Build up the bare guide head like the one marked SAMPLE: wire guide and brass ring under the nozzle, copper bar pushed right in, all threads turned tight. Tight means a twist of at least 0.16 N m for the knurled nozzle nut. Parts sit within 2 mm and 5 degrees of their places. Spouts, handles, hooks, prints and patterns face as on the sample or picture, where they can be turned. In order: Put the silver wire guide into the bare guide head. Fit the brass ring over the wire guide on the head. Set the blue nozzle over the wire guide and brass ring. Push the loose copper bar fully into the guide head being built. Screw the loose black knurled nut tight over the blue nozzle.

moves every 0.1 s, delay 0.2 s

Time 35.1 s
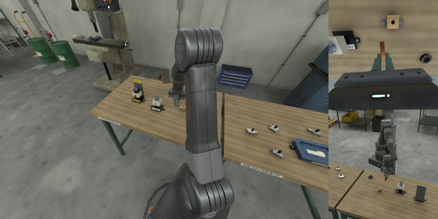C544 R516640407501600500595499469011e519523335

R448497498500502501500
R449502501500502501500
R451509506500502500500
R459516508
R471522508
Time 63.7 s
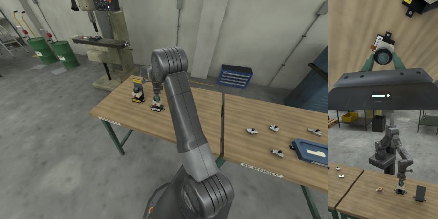C544 R486642429500600500507500600051e504539349

R500499500500554500500
R500499500500554500500
R500499500500554500500
R500498500500554500500
R500498500500554500500
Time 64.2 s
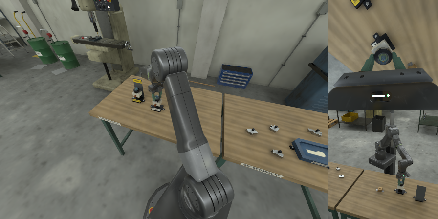C544 R486642429500600500583500556051e504539349

R500498501500554500500
R501498501501553500500
R501498501501553500500
R501498501501554500500
R501498500500554500500
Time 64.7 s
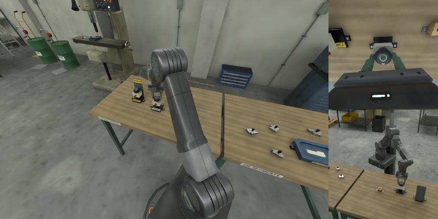C544 R486642429500600500588500452051e504539349

R501498500500554500500
R501498500500554499500
R502498500500554499500
R502498500500554499500
R502498500500550499500
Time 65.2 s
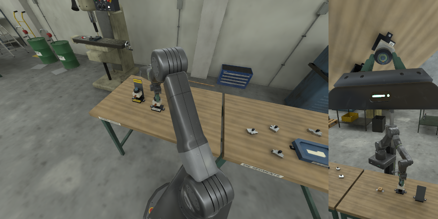C544 R486642429500600500506500400051e504539349

R502498499500532500500
hold
hold
hold
R501499499500500500500
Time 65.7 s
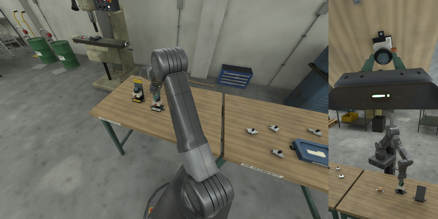C544 R486642429500600500458500409051e504539349

hold
hold
hold
R500499499500500500500
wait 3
R501499499500499500513
R502498499
R502498499500499499500
R502498499500495499500
R501498499500477500500
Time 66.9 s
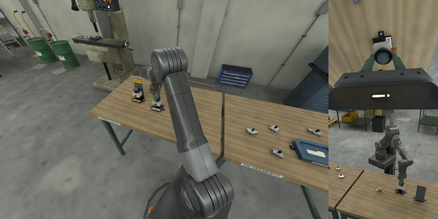C544 R486642429500600500458500409051e504539349

R500499499500458500500
R500499499500450500500
R500499499500448500500
R500499499500447500500
R500499499500447500500
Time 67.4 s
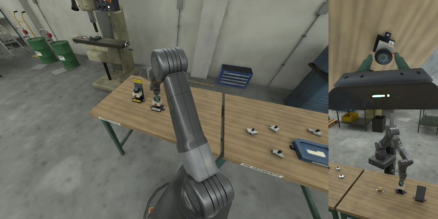C544 R486642429500600500519500402064e504539349

R501499499500448500500
R501499498500448500500
R500499498500448500500
R500499499500447500500
R500500499500447500500
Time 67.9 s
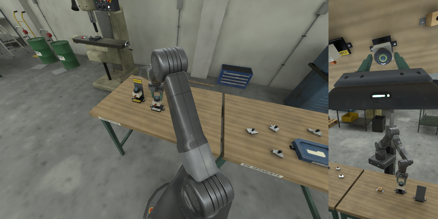C544 R486642429500600500595500470064e504539349

R501500499500448500500
R501499499500448500500
R500499499500448500500
R500499499500447500500
R500499499500451500500
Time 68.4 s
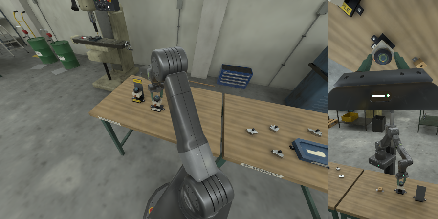C544 R486642429500600500578500563064e504539349

R501499499500470500500
R501499499500489500500
hold
hold
R500499498500500500460
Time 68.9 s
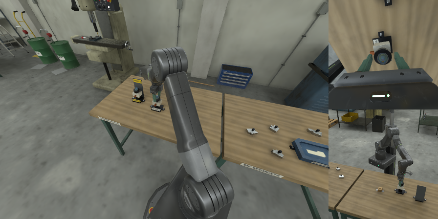C544 R486642429500600500540500591064e504540349

R500499498500500500460
R500499499501500500460
hold
R501499500500500500460
R501499500500500500490
R501499500501504500490
R500499499500523500490
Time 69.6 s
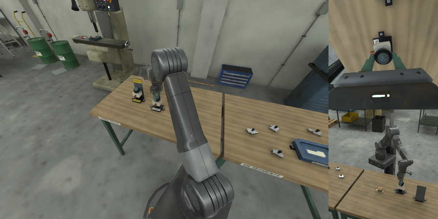C544 R486642429500600500540500592051e504539349

R500499499500543500500
R501499499500552500500
R501499499500554500500
R501499500500554500500
R501499500500554500500
